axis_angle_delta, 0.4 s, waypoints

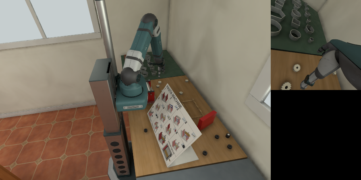R 336 457 114, 1 -1 -100, 52 85 0, 72, tips 15 -13 123, 15 105 124, 6 44 74. Base. Camera 89 -711 865, -1 78 -62, 100 -5 -8

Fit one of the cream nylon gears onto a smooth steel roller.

position: 0.0 0.1 -4.8; thumb: 0.0 0.1 0.0; index: 0.1 0.0 -0.1; middle: 0.0 0.0 0.0
base: 0.0 0.0 0.0
